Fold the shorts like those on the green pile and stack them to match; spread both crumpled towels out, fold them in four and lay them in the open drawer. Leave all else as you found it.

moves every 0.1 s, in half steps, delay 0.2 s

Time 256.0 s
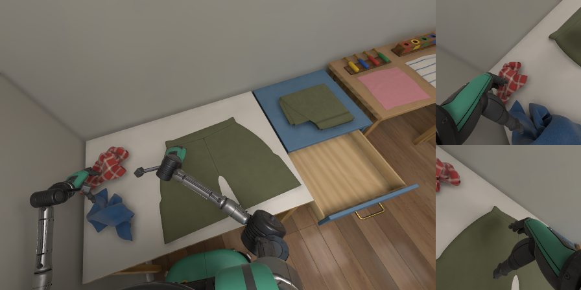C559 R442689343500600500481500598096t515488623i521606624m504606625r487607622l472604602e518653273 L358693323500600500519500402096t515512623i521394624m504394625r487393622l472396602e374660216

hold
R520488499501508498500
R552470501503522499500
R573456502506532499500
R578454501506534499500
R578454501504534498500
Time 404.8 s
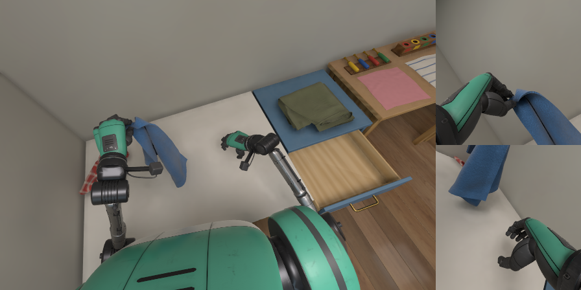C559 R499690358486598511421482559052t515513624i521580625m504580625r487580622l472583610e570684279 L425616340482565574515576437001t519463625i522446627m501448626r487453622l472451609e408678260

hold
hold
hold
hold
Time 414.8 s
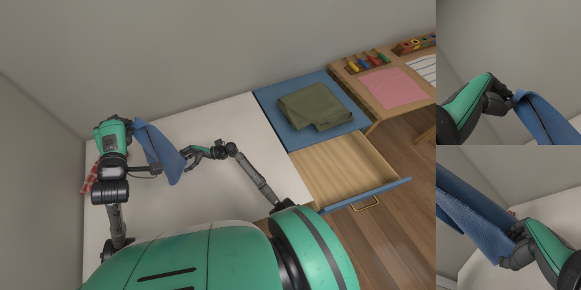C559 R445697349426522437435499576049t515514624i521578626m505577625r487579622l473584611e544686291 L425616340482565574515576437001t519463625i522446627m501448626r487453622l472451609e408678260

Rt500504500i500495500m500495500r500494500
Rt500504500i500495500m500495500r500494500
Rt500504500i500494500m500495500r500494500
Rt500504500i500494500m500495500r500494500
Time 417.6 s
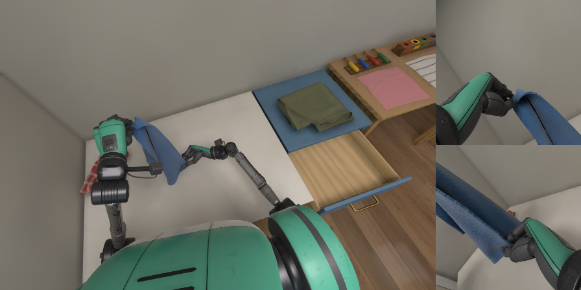C559 R445697349426522437435499576000t517536625i522549625m506548625r488546621l472587610e544686291 L425616340482565574515576437001t519463625i522446627m501448626r487453622l472451609e408678260

R532478535524510489500 L480508520500502500500
R530478534523510491500 L480508520
R530478531521512490500 L478508519498502499500
R530478531521512490500 L476508518
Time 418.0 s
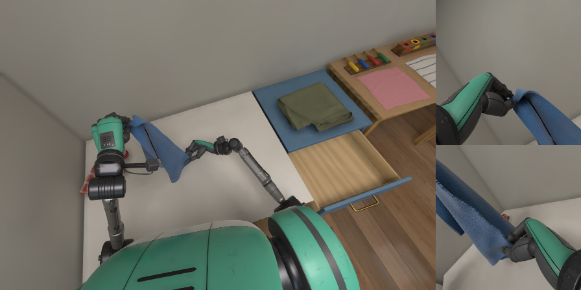C559 R450694355424534445439494579000t517536625i522549625m506548625r488547621l472588610e548685292 L422617344483565574515576437001t519463625i522446627m501448626r487453622l472451609e407678259

R530480534523510491500 L478506519
R529478533523510491500 L478508519500502500500
R527470532523510491500 L480508520
R525464531521510490500 L478508519497500501500
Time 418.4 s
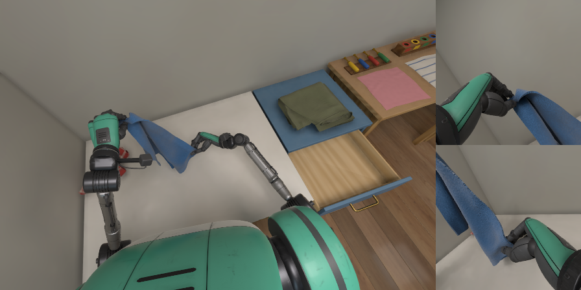C559 R457690362423548458445485582000t517536625i522549625m506548625r488547621l472588610e554684294 L417619348484566574514576436001t519463625i522446627m501448626r487453622l472451609e406678258

R524460533521510490500 L478506519
R523460534523510491500 L478506519500502500500
R523460534523510491500 L478508519
R524462533521512490500 L478508519498502499500
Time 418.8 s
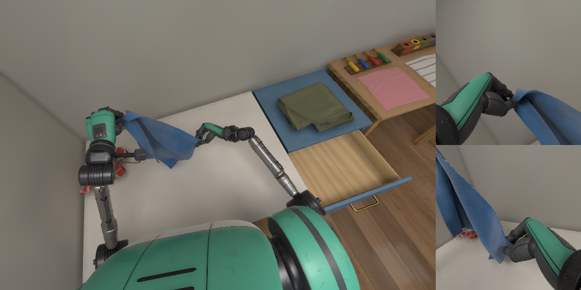C559 R462683370425560472450476583000t517536625i522549625m506548626r488547621l472588610e558681296 L413621352484567573514575435001t519463625i522446627m501448626r487453622l472451609e404677258

R524462533521512490500 L480508520
R522460531523510491500m499488493 L478506519
R516456530523510491500 L478508519500502500500
R510452528524510489500 L478508519
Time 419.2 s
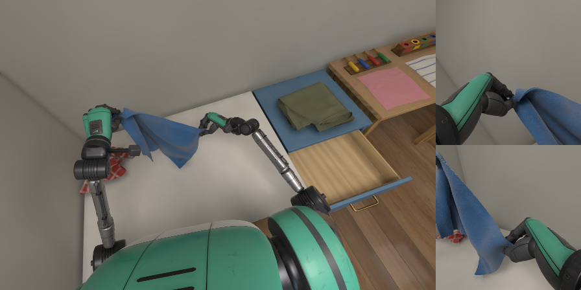C559 R467675377428568489455466582000t517536625i522549625m506548626r488547621l472588610e562678299 L408623357485567572513574434001t519463625i522446627m501448626r487453622l472451609e403677257

R507448526522510488500 L478508519498502499500
R505448525521510490500 L478506519
R507450526523510491500 L478506519t502458476
R509450527523510491500 L478508519499502502500
